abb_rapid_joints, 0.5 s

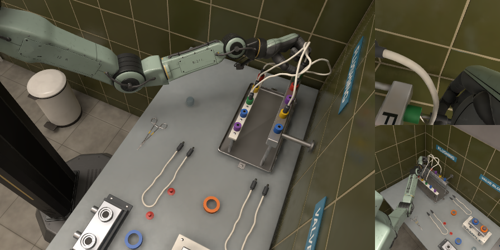R joints -9 42 61 -30 -25 -38, 962 65 1090, 73 -59 -35, 67 71 22, 0, tips 20 42 127, 25 67 130, 8 54 76, -13 52 68. Torso joints 678. Base. Camera 521 -584 1770, 4 55 -83, 100 -7 0
MoveAbsJ [-9.5,42.4,61.0,-29.6,-24.9,-38.2], vmax, fine, tool0;
g_MoveTo 0.0;
Set_thumb [19.9,42.0,126.7];
Set_index [25.1,67.5,130.2];
Set_middle [8.1,53.8,75.7];
Set_ring [-13.5,51.6,67.8];
Set_torso [678.5];
Set_base [0.0,0.0,0.0];

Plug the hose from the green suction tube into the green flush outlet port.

MoveAbsJ [-9.5,42.2,60.0,-30.8,-23.8,-36.9], vmax, fine, tool0;
Set_thumb [26.1,69.0,110.5];
Set_index [30.7,39.5,109.8];
Set_middle [8.1,53.3,76.4];
Set_ring [-13.5,51.7,67.7];
